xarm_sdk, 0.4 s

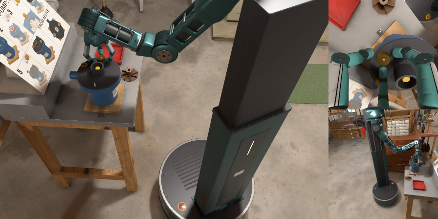R 384 357 183, 0 0 -100, -96 29 0, 42, tips 0 -29 152, 25 15 152, -25 15 153. Base. Camera -533 507 1050, 54 -25 -81, -42 -91 0
arm.set_servo_cartesian([384.4, 356.5, 182.8, 179.8, -0.1, -106.6])
arm.set_gripper_position(241)
arm.move_thumb(0.0, -29.4, 152.1)
arm.move_index(25.5, 14.7, 152.1)
arm.move_middle(-25.1, 14.5, 152.5)
base.move(0.0, 0.0, 0.0)

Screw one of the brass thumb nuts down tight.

arm.set_servo_cartesian([384.3, 356.5, 182.8, 180.1, 0.3, -91.5])
arm.move_index(26.0, 15.1, 152.0)
arm.move_middle(-24.8, 14.3, 152.5)
base.move(0.1, 0.0, 0.0)
